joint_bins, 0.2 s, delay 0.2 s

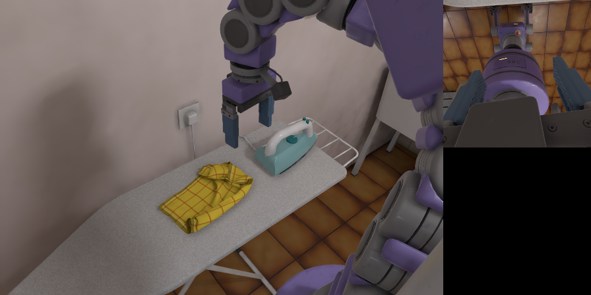R joints -23 -1 20 21 -40 35 12, 382 -36 1331, -8 -1 -100, 13 -99 0, 88. Torso joints 183. Base. Camera -17 325 1782, 59 -43 -68, -58 -81 1

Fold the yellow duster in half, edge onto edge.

133 133 129 131 126 119 128 177 128 128 128 128
